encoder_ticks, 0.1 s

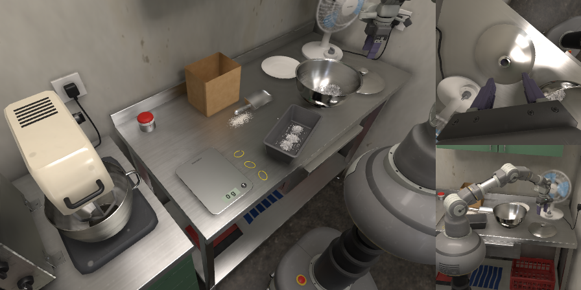R joints 55 62 10 58 -11 61 -89, 445 -503 154, -1 -2 -100, -70 72 -1, 57. Torso joints 281. Camera 51 649 734, 51 -42 -75, -64 -77 0
2672,2751,2163,2704,1919,2740,1039,57,281

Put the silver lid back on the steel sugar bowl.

2686,2791,2160,2635,1933,2774,1051,57,281
